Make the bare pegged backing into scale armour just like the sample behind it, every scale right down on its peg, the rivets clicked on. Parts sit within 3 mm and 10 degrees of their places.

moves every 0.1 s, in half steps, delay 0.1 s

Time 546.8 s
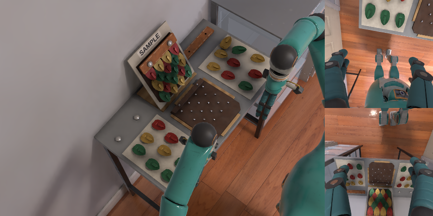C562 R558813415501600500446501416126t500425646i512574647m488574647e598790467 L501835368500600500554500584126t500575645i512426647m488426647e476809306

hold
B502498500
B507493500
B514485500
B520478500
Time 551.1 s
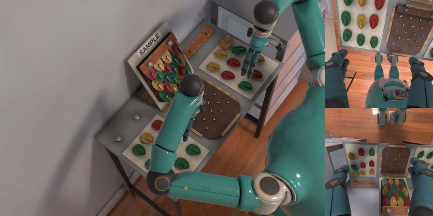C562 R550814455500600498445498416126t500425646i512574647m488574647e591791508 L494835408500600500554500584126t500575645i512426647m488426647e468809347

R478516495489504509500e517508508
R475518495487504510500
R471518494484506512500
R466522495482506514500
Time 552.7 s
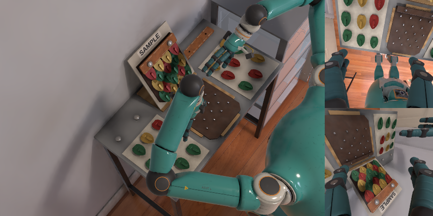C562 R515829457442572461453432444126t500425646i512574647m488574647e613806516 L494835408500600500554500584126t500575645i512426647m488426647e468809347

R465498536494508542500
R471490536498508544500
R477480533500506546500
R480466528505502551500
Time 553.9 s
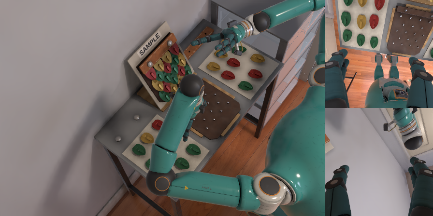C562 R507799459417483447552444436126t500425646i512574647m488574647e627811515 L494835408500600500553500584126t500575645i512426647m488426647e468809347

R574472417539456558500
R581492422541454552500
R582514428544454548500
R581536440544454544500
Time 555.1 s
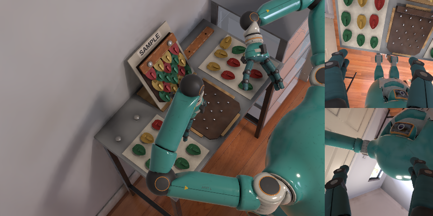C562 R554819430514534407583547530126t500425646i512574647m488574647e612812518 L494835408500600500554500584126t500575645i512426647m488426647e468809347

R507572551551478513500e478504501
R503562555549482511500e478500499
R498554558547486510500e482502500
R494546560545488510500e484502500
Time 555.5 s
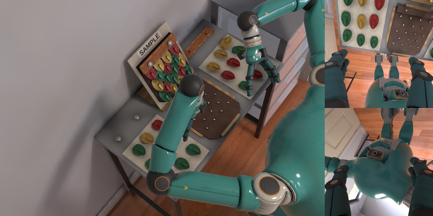C562 R556836441523567429571538559126t500425646i512574647m488574647e607813518 L494835408500600500554500584126t500575645i512426647m488426647e468809347

R490538559541490508500e482502500
R489528555540494505500e484500500
R489522553536496505500e484498498
R489518549532496504500e488498498
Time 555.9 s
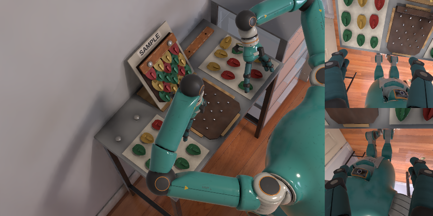C562 R554845454522586454565522573126t500425646i512574647m488574647e604814518 L494834408500600500554500584126t500575645i512426647m488426647e468809347

R490514545528498504500e488500498
R491510539526500503500e488500498
R491506533522500503500e492498499
R494504527518500502500e494500499
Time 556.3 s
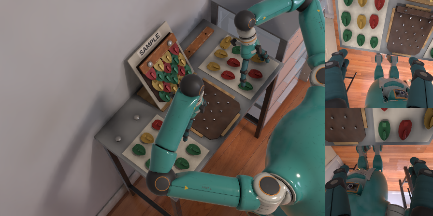C562 R552848465520594474563508577126t500425646i512574647m488574647e602814517 L494834408500600500554500584126t500575645i512426647m488426647e468809347

R495502522514500502500
R496500514510500501500
R499500508
hold
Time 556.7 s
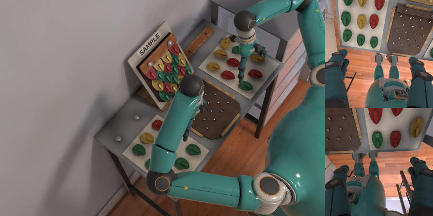C562 R551849470519597484563500578126t500425646i512574647m488574647e601814517 L494834408500600500554500584126t500575645i512426647m488426647e468810347

hold
hold
R500506500t500507500i500493500m500493500
R500516500t500512500i500488500m500488500
R500528500t500511500i500489500m500489500
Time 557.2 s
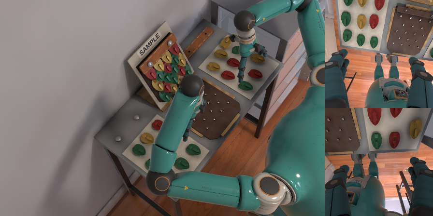C562 R551849470519597485563500578126t500427646i512572647m488572647e601814517 L494834408500600500554500584126t500575645i512426647m488426647e468810347

R500538498t500509499i500490499m500490499
R500544498t500507500i500489500m500489500
R500544500t500506500i500489500m500489500
R498544500500500502500t500506500i500488500m500488500
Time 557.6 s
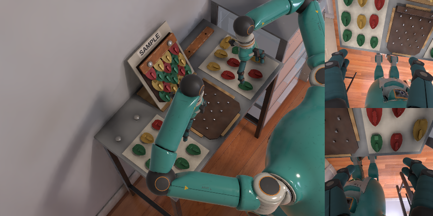C562 R551857470519597485563500578100t500440646i512557647m488557647e602817518 L494835408500600500554500584126t500575645i512426647m488426647e468810347

R500544500t500507499i500489497m500489497
R500544500t500507500i500489493m500489493
R500544500t500508500i500487487m500487487
R500544500t500509498i500488487m500488487
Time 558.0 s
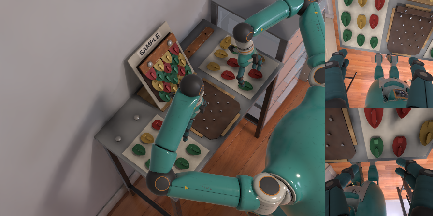C562 R551866470519597484563500578077t500448645i512542644m488542644e603821519 L494835408500600500554500584126t500575645i512426647m488426647e468810347

R500544500t500509494i500489491m500489491
R500540500t500509491i500490496m500490496
R498538500t500510487i500491498m500491498
R498532500t500511489i500488499m500488499
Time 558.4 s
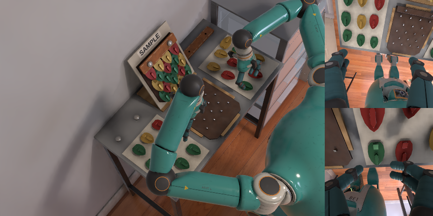C562 R551875470519597484563500578054t500458642i512529632m488529632e604825519 L494835408500600500554500584126t500575645i512426647m488426647e468810347

R500526498t500509493i500495500m500495500
Rt500507497i500495500m500495500
R502504500t500506500i500496500m500496500
Rt500505500
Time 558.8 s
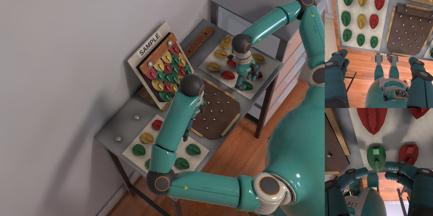C562 R551881470519597484563501578030t500471629i512519631m488519631e603827519 L494835408500600500554500584126t500575645i512426647m488426647e468810347

R500500500502500500500t500507500i500498500m500498500
Rt500506500
Rt500505500
Rt500502500
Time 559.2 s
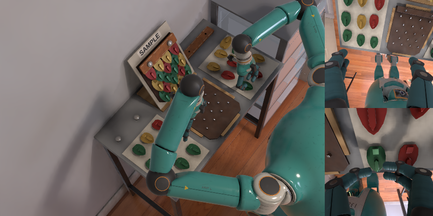C562 R551881470518597485563500578020t500479629i512516631m488516631e603827519 L494835408500600500554500584126t500575645i512426647m488426647e468810347

R496498497500502500500t500501499i500498499m500498499
R493500493498504500500t500503500i500499500m500499500
R495506493t500502499
R501514496t500502500i500501500m500501500
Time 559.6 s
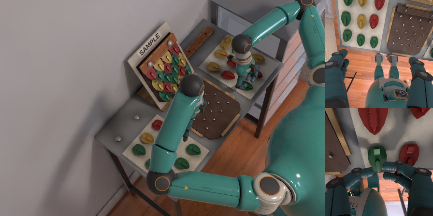C562 R550881469518597484564500577016t500481629i512515630m488515630e603827519 L494835408500600500554500584126t500575645i512426647m488426647e468810347

R503518496i500501500m500501500
R503518496
R502516498
R502512498
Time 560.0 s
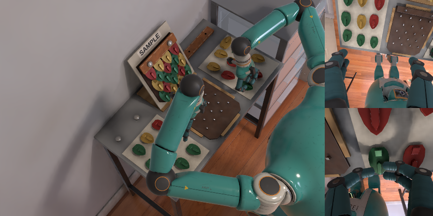C562 R551884468518597484564501577015t500483629i512515630m488515630e602829519 L494835408500600500554500584126t500575645i512426647m488426647e468810347

R502506498
hold
hold
R500502502t500504500i500496500m500496500 L495510493498502498500t500496500i500504500m500504500e500494484
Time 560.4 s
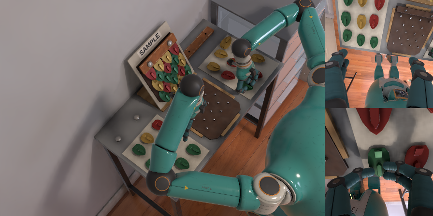C562 R551886468518597484564501577015t500483629i512515630m488515630e603830519 L494835408500600500554500584126t500575645i512426647m488426647e468810347

R502504502t500505500i500495500m500495500 L488522484498504498500t500488500i500512500m500512500e499494464
R502504500e502494500 L476540470497508496500t500488500i500512500m500512500e499494445
R500500498t500504500i500495500m500495500 L469556460495512493500t500490500i500511500m500511500e501498432
R500482498t500498500i500495500m500501500 L466562455495514491500t500493500i500511500m500511500e504498426
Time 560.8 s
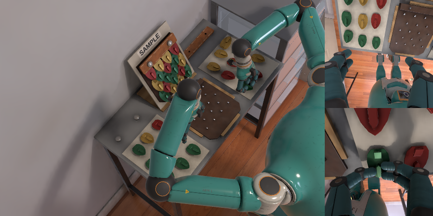C562 R551886468518597484564501577007t500487629i512512630m488512631e603829519 L492839405502600498556500583111t500565646i512436647m488436647e468809340

R500462498t500501499i500498499m500498499 L464564455495514491500t500494500i500511500m500511500e507500434
R495452493t500507495i500495496m500494496 L464562455495514493500t500495500i500511500m500511500e506510444
R488456482t500513492i500493494m500490494 L464562455495514493500t500494499i500511498m500511498
R476468467t500512492i500491494m500490494 L464564455493512493500t500493499i500511494m500511494
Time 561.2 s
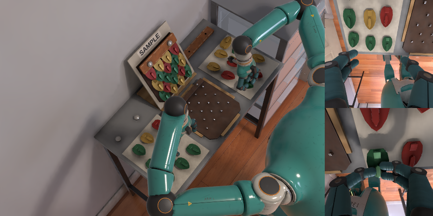C562 R551881468518597484564501577007t500486629i512510631m488511631e602826519 L485851396507600494563500577093t500558646i512448647m488448647e469809326

R468484455500498500500t500512492i500489494m500490495 L464564455493512493500t500492500i500512489m500512489
R465494449 L465562457495514495500t500491499i500513486m500513486
R465498447 L465562457495514495500t500491495i500511489m500511489
R465502447 L466564455493514495500t500491492i500510494m500510494
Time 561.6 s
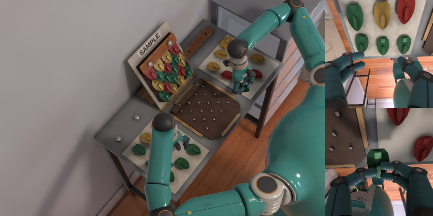C562 R546875460518597484564501577004t500488628i512510630m488510630e590827517 L478865386512599489571500571069t500549645i512463639m488463639e470815317

R464506451 L465560457493512495500t500491488i500509498m500509498
R473514462500498500500 L474546468495510495500t500488489i500512500m500512500
R483518476 L483530479496506497500t500490492i500510500m500510500
R493514489 L493514489t500492496i500505500m500505500
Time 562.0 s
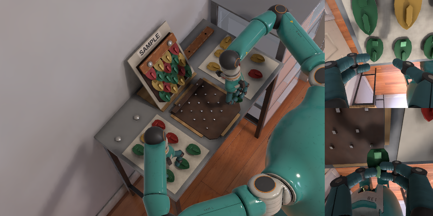C562 R538877448519597485563500578004t500488629i512510630m488510630e577830512 L470879376515597482578500563040t500535633i512477631m488477631e471820312

R499506496 L499504496t500494499i500504500m500504500
Lt500495500i500502500m500502500
R500500500 Lt500493500
Lt500494500
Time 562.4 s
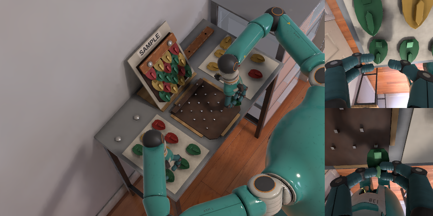C562 R537879447519597485563500578004t500488629i512510630m488510630e575832511 L469881374515597481578500562025t500526630i512484631m488484631e471821312

Lt500494500
L500502500t500499500
R494504499 L503510496500504500500t500498499i500502499m500502499
R490510501502502500500 L505518491500506500500t500497500i500501500m500501500
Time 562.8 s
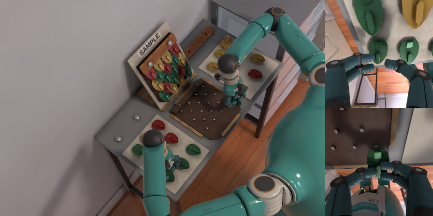C562 R537879447519597485563500578004t500488629i512510630m488510630e575832511 L469881374515597481578500562018t500519630i512484631m488484631e471821312

R492514501 L503520490t500498499i500501499m500501499
R498516500 L503518494t500498500i500499500m500499500
R500520498 L503514496
R500520500 L502512498e498494500
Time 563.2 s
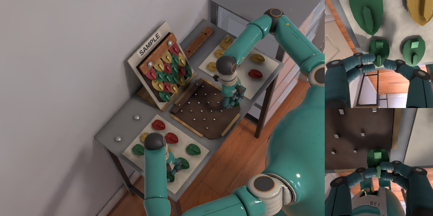C562 R535881447518597485563500577004t500488629i512510630m488510630e575833511 L470884373514597481580500560015t500517629i512485630m488485630e472822310

R500520500 Le500492502
R500518500
R500510500
hold
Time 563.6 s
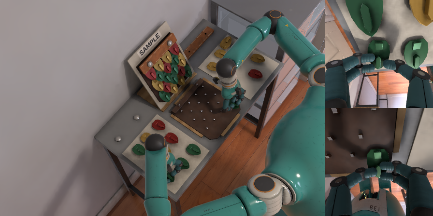C562 R535885447518597485563500577004t500488629i512510630m488510630e575836511 L470886373514597481580500560015t500517629i512485630m488485630e472821310

Ri500488493
hold
Rt500509495i500491495m500493497 Lt500496500i500504500m500504500
Rt500503498i500497498m500497499 L500502498t500495500
R500500500t500499500i500501500m500501500 L500504498i500505500m500505500
R500498500t500498500i500502500m500502500 L500506498t500496500i500505500m500505500
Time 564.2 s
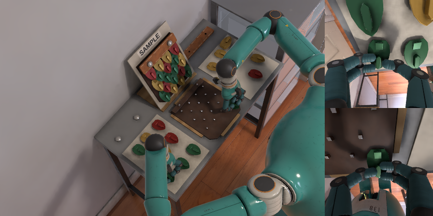C562 R535886447518597485563500577005t500488629i512510630m488510630e575836511 L470886372514597481580500560010t500514629i512487630m488487630e472821310

R500496500t500497500i500504500m500503500e502490502 L500502500t500501500i500500501m500500501
R498484500t500497500i500504500m500503500 L500484500t500496497i500503498m500503498
R499470504 L502464502t500491494i500507496m500507495
R510460517500498500500i500502500m500502500 L512452514500498500500t500488491i500510493m500510493
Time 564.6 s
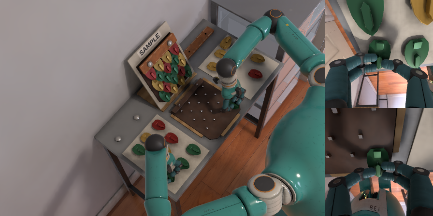C562 R535884447518597485563500577011t500485629i512513630m488513630e575834511 L470885372514597481580500560007t500513629i512489631m488489631e472821310

R521458537 L530454532498496498500t500489493i500509495
R539460570500498500500i500501500m500501500 L555460558498492500500t500488493i500510495m500510495
R554464596500496500500m500501500 L576466579500488500500
R560478607498496500500t500500501 L587480588500486500500
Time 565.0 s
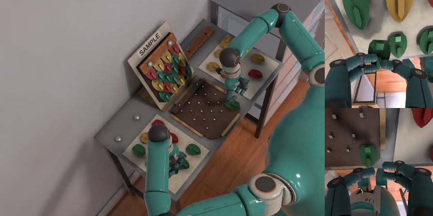C562 R540876455518597486563500578014t500484629i512515630m488515631e583828515 L476876379515597481578500563005t500511628i512489630m488489630e470819316

R560494609500496498500 L587494590500486500500i500511494m500511494e483502597
R558506609500496498500 L585500590500486500500
R558512609500494500500 L585502588500486498500
R560520609 L585510588500486498500
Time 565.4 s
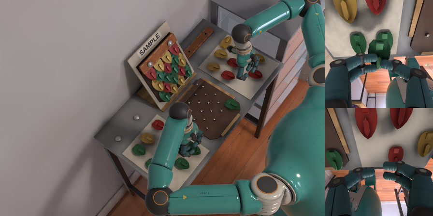C562 R552873478519597485560500580014t500484630i512515630m488515631e609823519 L495873398516597483571501570004t500511629i512489630m488489630e467819337

R557526605500496500500 L581518586502486500500
R544528581 L564522567502488500500
R527524552502496500500 L540522544
R513514524 L518514519502496498500
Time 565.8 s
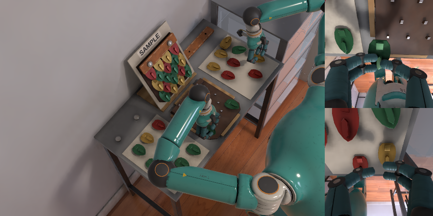C562 R564878500519597485558501581014t500484630i512515630m488515631e627817517 L512876416518597484564501577004t500511629i512489630m488489630e468823358

L505506505
R500500500 L500500500
Le500490498
hold
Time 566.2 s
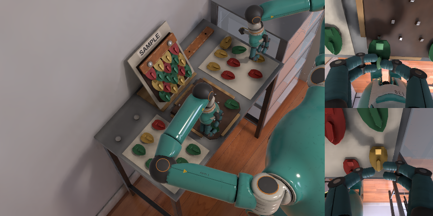C562 R566880503519597486557500582014t500484630i512515630m488515631e629816516 L514878418519597485563499578004t500511629i512489630m488489630e469824361

hold
hold
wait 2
R498500498
hold
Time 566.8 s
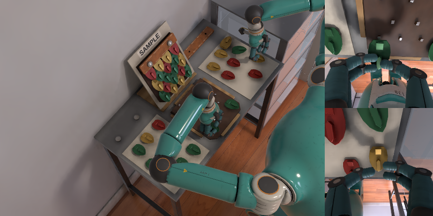C562 R566880503519597486557500582014t500484630i512515630m488515631e629816516 L514878418519597485563499578004t500511629i512489630m488489630e469823361

hold
hold
R502508498498506498500 L498514502498498502500
R506518497498510498500 L496526501498496502500
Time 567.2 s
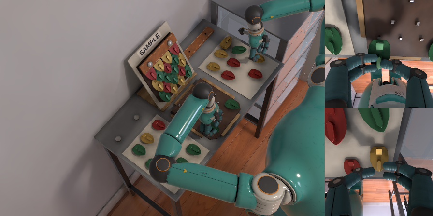C562 R565880503519597486557500582014t500484630i512515630m488515631e629816516 L514878418519597485563499578004t500511629i512489630m488489630e469823361

R506522497 L498528502
R504518499500504500500 L500522500
R502514498 L500520500
R502512498 L498518502
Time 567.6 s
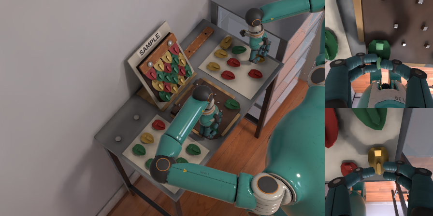C562 R567884502519597485561500579014t500484630i512515630m488515631e630817516 L513884419519597485561501579004t500511629i512489630m488489630e469825361

L498512500
L500504500
R500500500
hold
R500502500t500504500i500496500m500496500 Lt500492495i500509495m500508496
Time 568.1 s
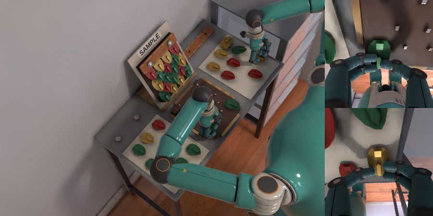C562 R567886502519597485561500579014t500484630i512515630m488515631e630817516 L513886419519597485561501579004t500511629i512489630m488489630e469827361

R500504500t500505500i500495500m500495500 Lt500497499i500503499m500503499
R500506500t500505500m500495500 L500500500t500501500i500499500m500499500
Rt500504500i500495500m500495500 L500498500t500502500i500498500m500498500
R500500500t500501499i500498499m500498499 L500496500t500503500i500496500m500497500
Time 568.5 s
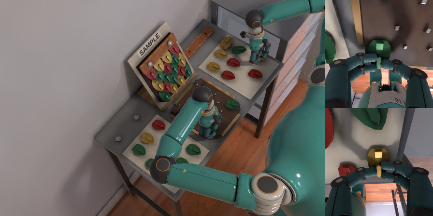C562 R567886502519597485561500579006t500488630i512512631m488511631e630817516 L513885419519597485561501579007t500512629i512488630m488488630e469827361

R500482500t500506496i500495497m500495497 L500484500t500503500m500497500
R500462498t500511492i500491494m500491494 L498470500
R490452483t500509494i500493496m500493496 L489460494t500502500
R479454463i500492496m500492497e475498505 L473458488m500499500
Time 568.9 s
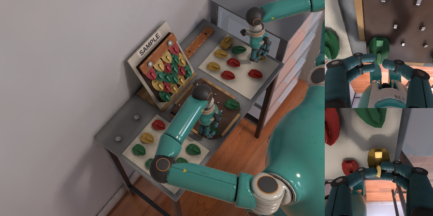C562 R567883502519597485561500579005t500489629i512511630m488510630e630816516 L513882419519597485561500579012t500515629i512485630m488486630e469825361

R461460432t500509495e450510511 L450462481
R446466408t500509494m500492496 L431470475500502500500
R437482397i500491495 L423482469
R437494397500502500500t500510493m500491495 L423494469
